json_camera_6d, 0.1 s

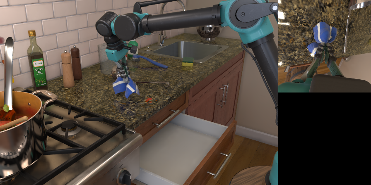R -57 -71 1192, 23 73 64, 56 -64 52, 3. Camera 1414, 0 -92 -39
{"arm": {"position": [-0.057, -0.071, 1.192], "rotation": [-0.792, -0.238, 0.563, 0.564, -0.638, 0.524], "gripper": 0.003}}

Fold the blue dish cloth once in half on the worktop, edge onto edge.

{"arm": {"position": [-0.066, -0.065, 1.180], "rotation": [-0.792, -0.234, 0.564, 0.593, -0.519, 0.616], "gripper": 0.000}}
